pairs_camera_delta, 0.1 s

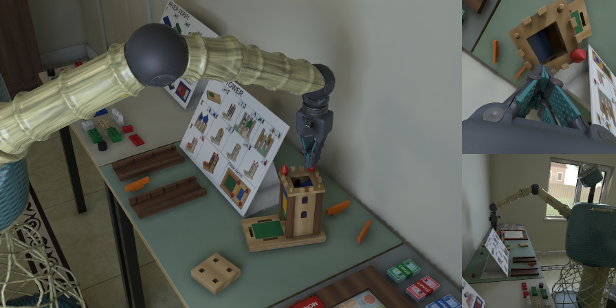R 215 12 1550, 3 81 59, -82 -32 48, 0. Base. Camera 1140, -2 -81 -58

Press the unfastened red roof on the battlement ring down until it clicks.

position x=+0 y=+12 z=+7 rotation rx=-0.2 ry=-0.2 rz=+0.3 | base forward=+0 left=+0 turn_left=+0.0
